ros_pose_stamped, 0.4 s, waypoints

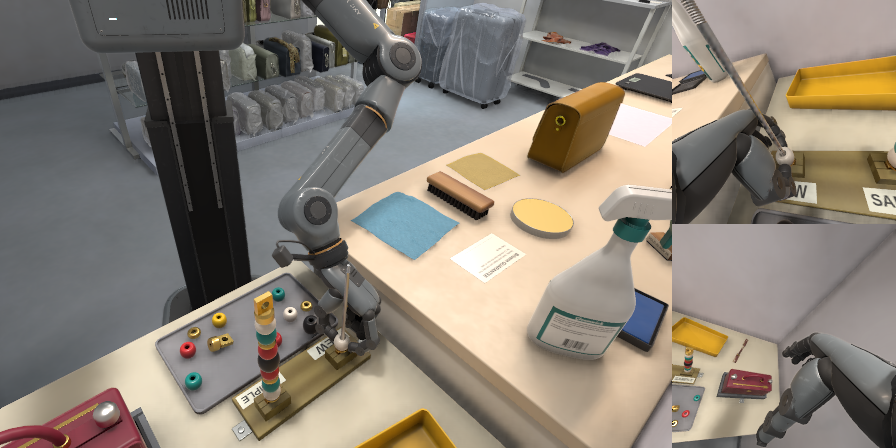R 549 -130 551, 0 0 -100, 100 0 0, 96, tips 17 -13 122, 29 106 123, 6 107 125, -18 107 121. L 581 232 41, 22 -22 -95, -59 -80 4, 11, tips 17 -27 107, 26 -64 109, 6 -45 64, -14 -43 56. Base. Camera 977 97 606, -76 22 -61, 24 97 4
right_pose: {position: {x: 0.5489, y: -0.1304, z: 0.5509}, orientation: {x: -0.707, y: -0.707, z: 0.000, w: 0.000}}
right_gripper: {position: 0.0960}
right_thumb: {thumb_x: 0.0168, thumb_y: -0.0127, thumb_z: 0.1219}
right_index: {index_x: 0.0291, index_y: 0.1060, index_z: 0.1235}
right_middle: {middle_x: 0.0056, middle_y: 0.1070, middle_z: 0.1246}
right_ring: {ring_x: -0.0180, ring_y: 0.1068, ring_z: 0.1211}
left_pose: {position: {x: 0.5813, y: 0.2322, z: 0.0410}, orientation: {x: 0.939, y: -0.306, z: 0.142, w: 0.070}}
left_gripper: {position: 0.0106}
left_thumb: {thumb_x: 0.0171, thumb_y: -0.0275, thumb_z: 0.1074}
left_index: {index_x: 0.0255, index_y: -0.0640, index_z: 0.1091}
left_middle: {middle_x: 0.0056, middle_y: -0.0451, middle_z: 0.0636}
left_ring: {ring_x: -0.0136, ring_y: -0.0432, ring_z: 0.0565}
base: {forward: 0.0000, left: 0.0000, turn_left: 0.000}

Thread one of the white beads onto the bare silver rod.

right_pose: {position: {x: 0.5492, y: -0.1299, z: 0.5508}, orientation: {x: -0.707, y: -0.707, z: 0.000, w: 0.000}}
left_pose: {position: {x: 0.5812, y: 0.2326, z: 0.0399}, orientation: {x: 0.939, y: -0.306, z: 0.142, w: 0.070}}
left_gripper: {position: 0.0201}
left_thumb: {thumb_x: 0.0171, thumb_y: -0.0200, thumb_z: 0.1083}
left_index: {index_x: 0.0266, index_y: -0.0718, index_z: 0.1090}
left_middle: {middle_x: 0.0056, middle_y: -0.0451, middle_z: 0.0657}
left_ring: {ring_x: -0.0136, ring_y: -0.0422, ring_z: 0.0585}
